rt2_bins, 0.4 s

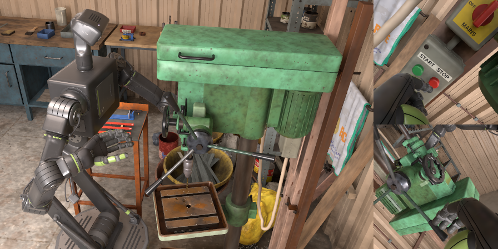R 353 -406 1237, 94 19 27, -16 98 -12, 60, tips 15 9 124, 21 84 125, 4 84 125, -12 85 122, -27 87 109. L 778 147 1039, 59 -76 -26, -77 -63 9, 72, tips 15 12 123, 15 -106 124, 7 -44 74, -10 -40 66, -22 -39 59. Base. Camera 689 -1181 1864, -17 82 -54, 97 23 4

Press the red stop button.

0 128 128 128 128 128 128 96 128 128 128 128 128 128 128 128 128 128 128 128 128 128 128 143 129 128 128 128 128 64 128 128 128 128 128 128 128 128 128 128 128 128 128 128 128 128 128 128
